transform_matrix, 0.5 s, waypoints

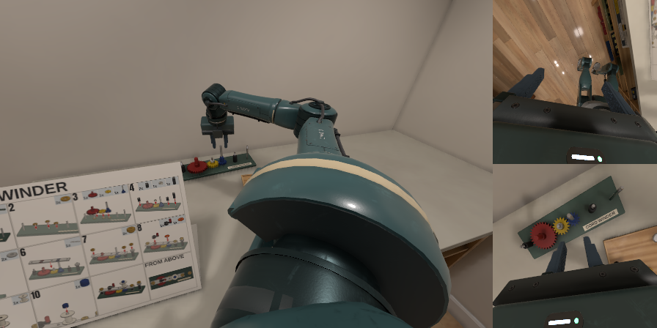R 426 -627 145, 16 -27 -95, -87 -48 -1, 33. L 306 294 338, 0 0 -100, 0 -100 0, 110. Base. Head -66 34. Camera 66 -81 492, 34 -75 -56, -91 -41 0
right matrix: 0.456 -0.875 0.163 0.426 -0.831 -0.484 -0.273 -0.627 0.317 -0.011 -0.948 0.145; gripper: 0.033
left matrix: 1.000 0.000 -0.001 0.306 0.000 -1.000 0.000 0.294 -0.001 0.000 -1.000 0.338; gripper: 0.110
base: 0.000 0.000 0.000
head: -1.144 0.597

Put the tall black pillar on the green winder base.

right matrix: 0.473 -0.865 0.168 0.274 -0.821 -0.502 -0.271 -0.572 0.319 -0.010 -0.948 0.080
left matrix: 1.000 0.000 0.000 0.306 0.000 -1.000 0.000 0.294 0.000 0.000 -1.000 0.338
